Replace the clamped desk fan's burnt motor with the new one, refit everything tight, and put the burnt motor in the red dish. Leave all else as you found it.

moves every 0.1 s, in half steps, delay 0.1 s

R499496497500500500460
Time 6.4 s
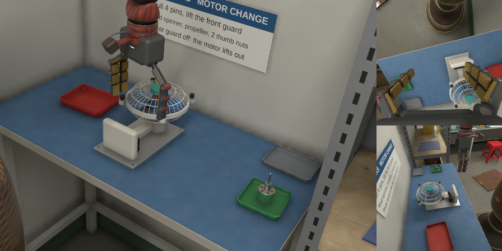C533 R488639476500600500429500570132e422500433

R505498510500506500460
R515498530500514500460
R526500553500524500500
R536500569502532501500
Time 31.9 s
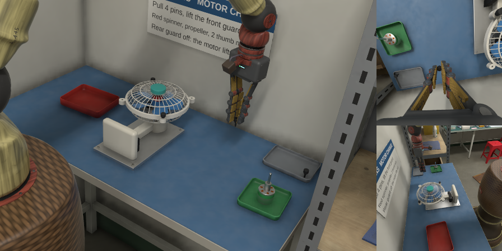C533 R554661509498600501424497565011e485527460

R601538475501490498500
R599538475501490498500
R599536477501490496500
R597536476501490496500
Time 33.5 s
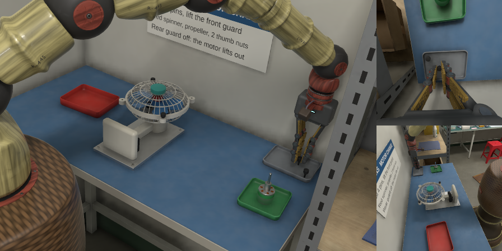C533 R597681499498600501417498555011e514561458

hold
hold
hold
hold
R496496499
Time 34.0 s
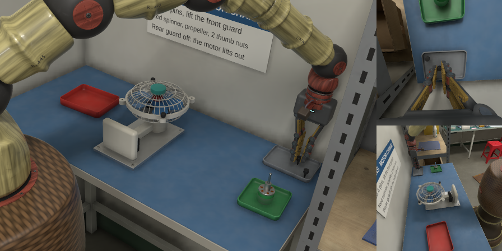C533 R596681500498600501417498555011e514561458

hold
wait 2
R498502499499500502500
R497508501
R497510501499500502500
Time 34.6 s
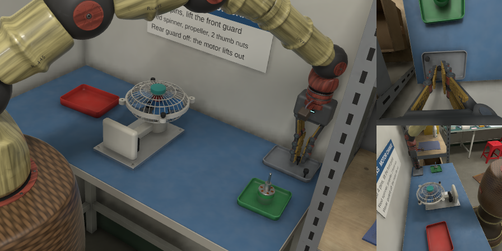C533 R596682499497600501417497555011e514561458

R497506501
R496502499
hold
hold
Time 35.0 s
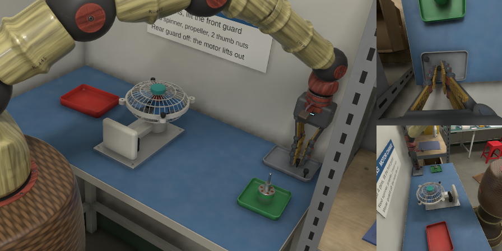C533 R596683500497600501417497555011e515563459

hold
hold
hold
R496498499
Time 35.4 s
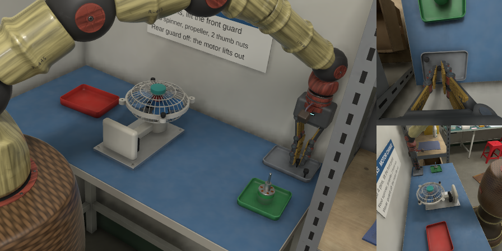C533 R596683500497600501417497555011e515563459

hold
hold
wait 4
R497498501500500500511
hold
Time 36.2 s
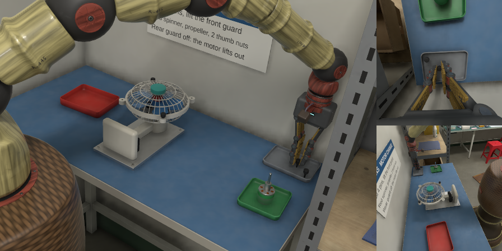C533 R596683500497600501417497555011e515563459

hold
hold
hold
hold
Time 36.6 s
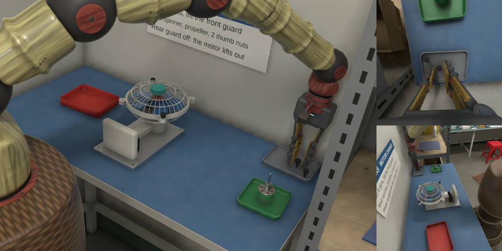C533 R596684500497600501417497555022e515564459

R496494499
hold
hold
hold
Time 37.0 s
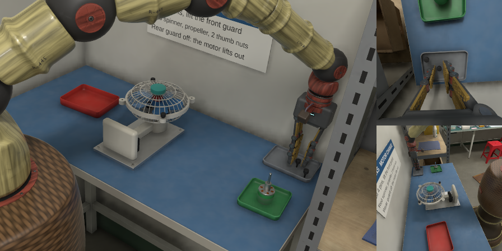C533 R596683500497600501417497555022e515563459

hold
hold
hold
hold
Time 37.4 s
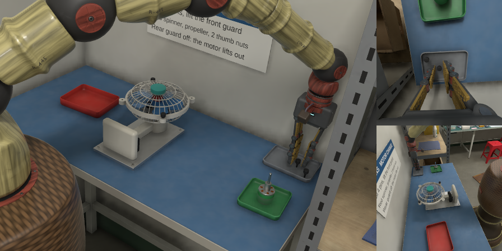C533 R596683500497600501417497555022e515564459

hold
hold
R496476501
R488456504500498500500
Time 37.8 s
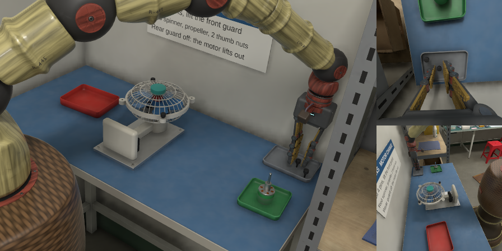C533 R596683500497600501417497555022e515563459

R467450516500496500500
R439458530500494500500
R423462541500492500500
R414462547500490500500
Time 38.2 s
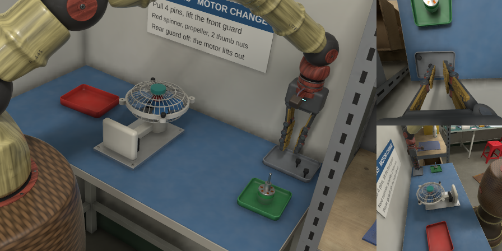C533 R588674504497600501415497552022e509554460

R412464548500490500500
R412464548500490500500
R412464548500490500500
R412464548499490502500
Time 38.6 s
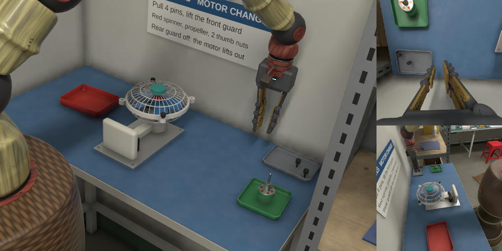C533 R569667515498600501411498545022e498542464

R411464546499490502500
R412466546499492502500
R412464546502492501500
R412464546502490501500
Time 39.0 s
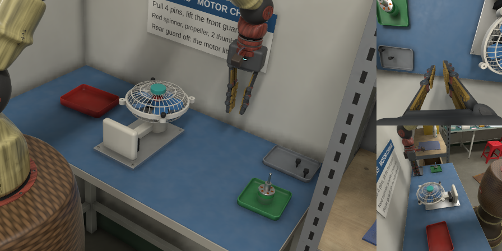C533 R550660526498600500408498539022e486533468

R412464546499490502500
R412466546499490502500
R414468547499490502500
R414470547502490501500
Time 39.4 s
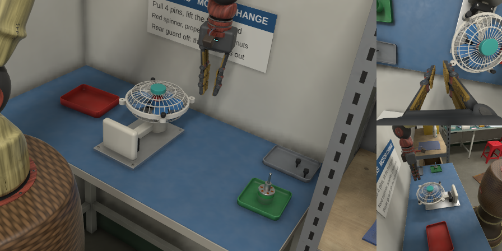C533 R531653536498600500405498532022e474526471

R412478548502490501500
R410484547500490500500
R408492547499490502500
R410496547501490503500
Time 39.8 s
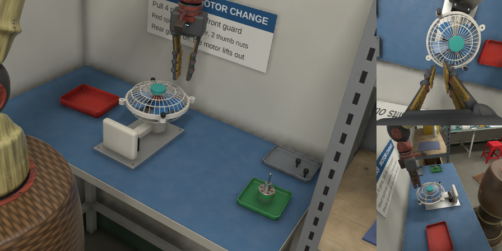C533 R511650547499600500403499525022e464522474

R415500545501490503500
R425504540502492501500
R449518525502494501500
R473528510
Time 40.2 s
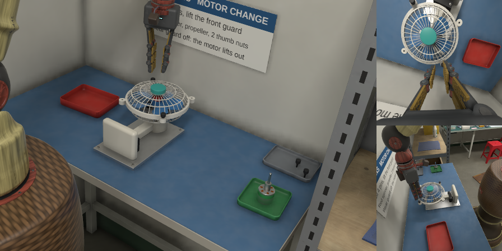C533 R494651557499600500402499518022e456522479

R491520501
hold
hold
R499496496500500500500
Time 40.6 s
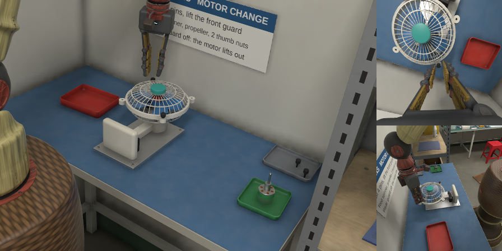C533 R492655558498600501402498518022e455524481

hold
hold
hold
hold
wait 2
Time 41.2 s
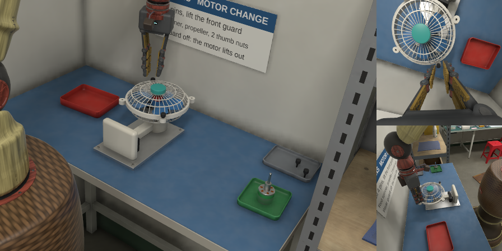C533 R492655558498600500402498518022e455524481

R502496494
hold
hold
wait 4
R501508496
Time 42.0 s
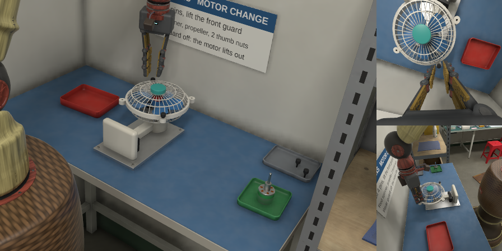C533 R492655558498600500402498518022e455524481

R503520497
R503524499
R501518498
R499508497
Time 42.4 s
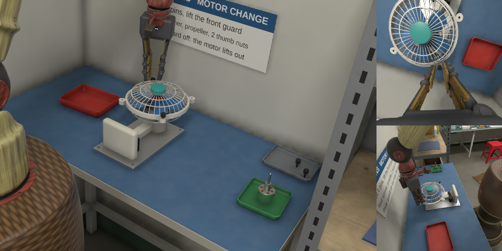C533 R492659558498600500402498518022e456526483

hold
hold
R501496496500500500478
hold
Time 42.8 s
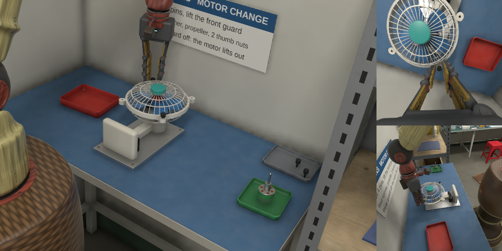C533 R492660558498600500402498518022e456526483

hold
R499496497
hold
hold
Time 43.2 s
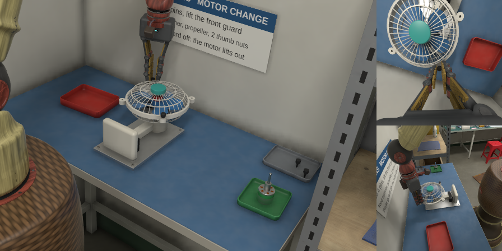C533 R492660558498600500402498518012e456526483

hold
hold
R499494497
R499482497
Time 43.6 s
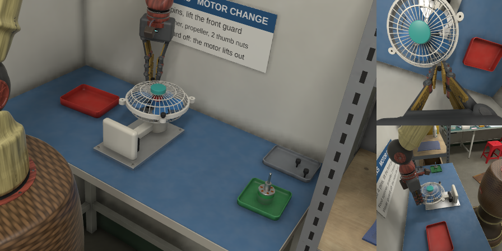C533 R492660558498600500402498518011e456526483

R501468496
R503450497
R510440491
R532446475500504500500
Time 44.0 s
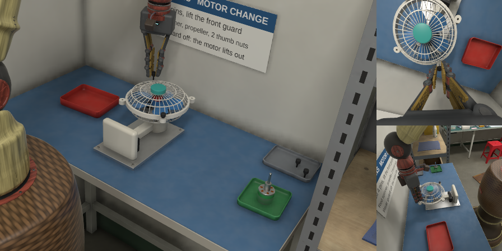C533 R493653558499600501402498518011e455524481

R560452461500508500500
R581468449499510502500
R588488441499510502500
R588508441500512500500
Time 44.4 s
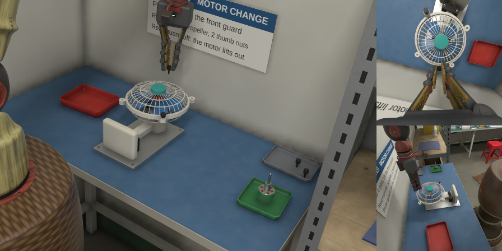C533 R506646549498600501403497523011e459520475

R585520442499512497500
R583530444499510497500
R583532444501510498500
R583534442501510498500
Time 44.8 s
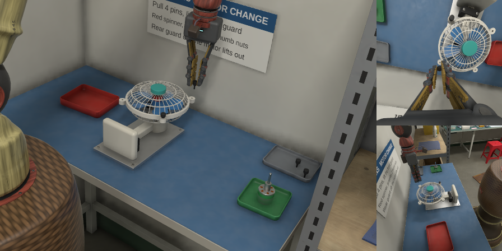C533 R525651537498600501405497531011e468522471

R583534442501510498500
R583534442499510497500
R584534444498512499500
R584534444500512500500
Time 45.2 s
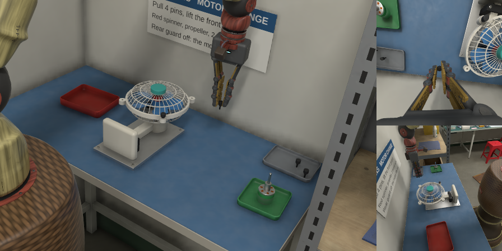C533 R544659525498600501408498539011e479528468

R583534444501510498500
R583532444501510498500
R583532444501510498500
R584534444501510498500
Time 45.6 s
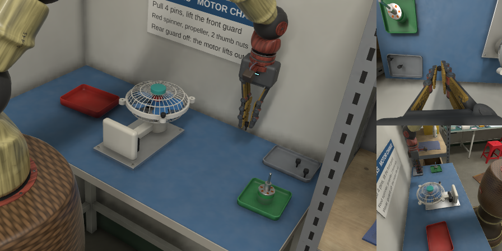C533 R562667513497600501411497546011e491536464

R582534446499510497500
R577532448499510497500
R571532452501510498500
R550532466501506498500
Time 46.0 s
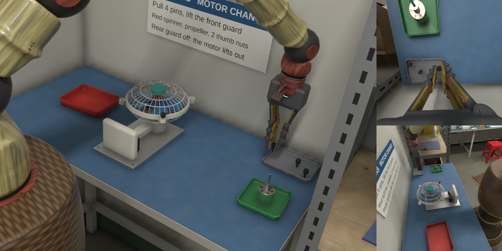C533 R580675502497600501415497553011e503546460

R525532481499504497500
R506518494
hold
hold
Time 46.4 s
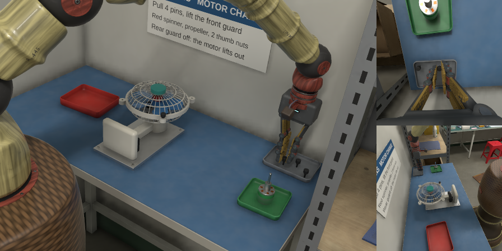C533 R586681498498600501416498555011e508553458

hold
hold
hold
R497496501
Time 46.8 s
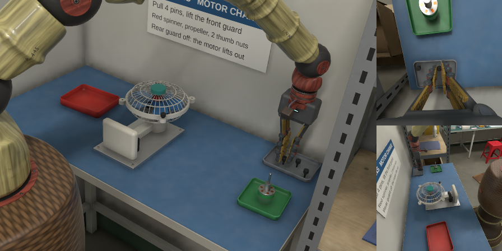C533 R586681498498600501416498555011e508553458

R495496502
R495496502
hold
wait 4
R497502501498500499500
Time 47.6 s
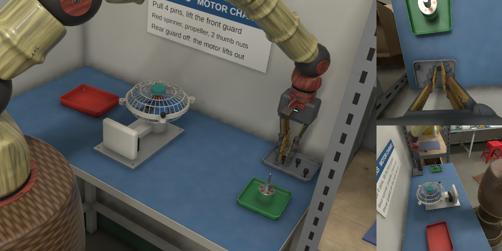C533 R586681498498600501416498555011e508553458

R497508501496500499500
R496510501
R497508501
hold
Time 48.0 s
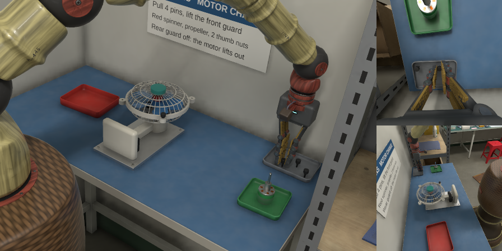C533 R586683499499600499416499555011e509554459

hold
hold
hold
hold
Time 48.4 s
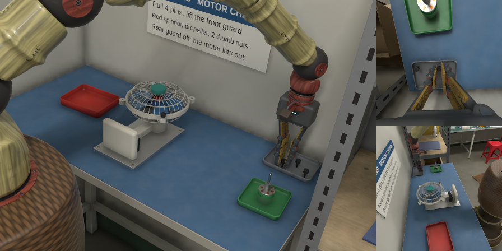C533 R586683499499600499416499555011e509555459

hold
hold
hold
hold
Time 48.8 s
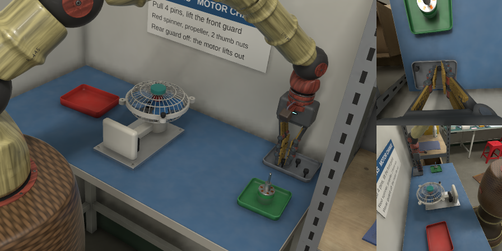C533 R586683499499600499416499555011e509555459

hold
hold
hold
hold
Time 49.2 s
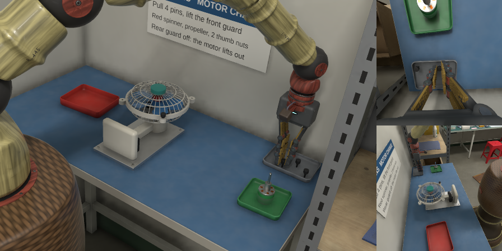C533 R586683499499600499416499555011e509555459

R496498499500500500511
hold
hold
hold
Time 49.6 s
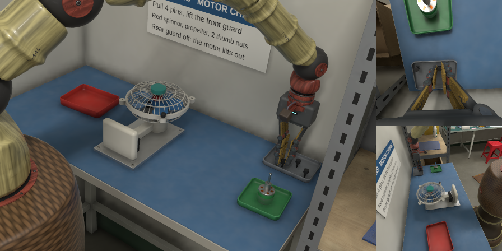C533 R586683499499600499416499555013e509555459

hold
hold
hold
hold
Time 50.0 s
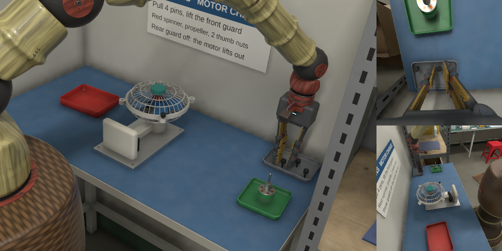C533 R586683498499600499416499555022e509555459

hold
hold
hold
hold
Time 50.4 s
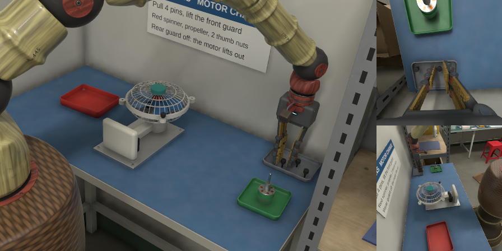C533 R586683498499600499416499555022e509555459

hold
hold
hold
R496474501
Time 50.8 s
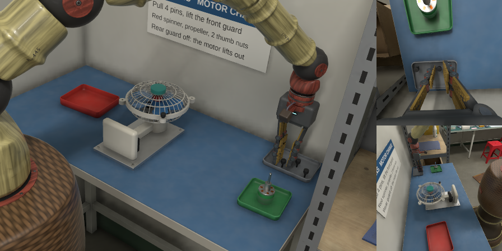C533 R586683498499600499416499555022e509555459

R489456502500496500500
R462448506501486498500
R432458506500474500500
R416462510500468500500
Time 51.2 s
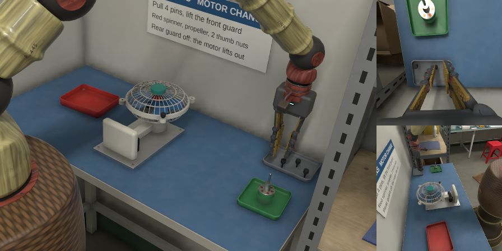C533 R581676499499600499413500549022e505549458

R409464511499464502500
R407466513499462502500
R409466511501464503500
R408466511501464503500
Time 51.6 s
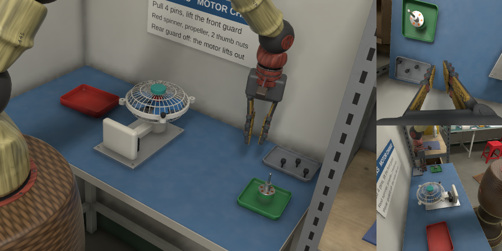C533 R561669502500600499403500523022e494535459

R408466511501464503500
R408464511499464502500
R408464511499462502500
R408466511499462502500
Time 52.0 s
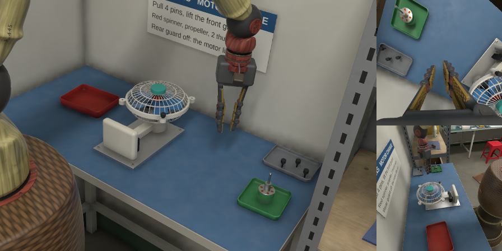C533 R542662504500600499400500496022e481524458

R410466510501464503500
R410466510501464503500
R408466509501464503500
R408466511499464502500
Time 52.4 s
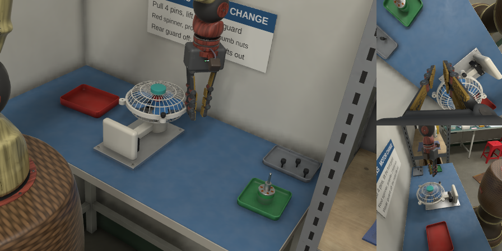C533 R522655507500600500405500469022e467515456

R414468511499464504500
R427480509501470504500
R446494505501478503500
R470514500499488502500
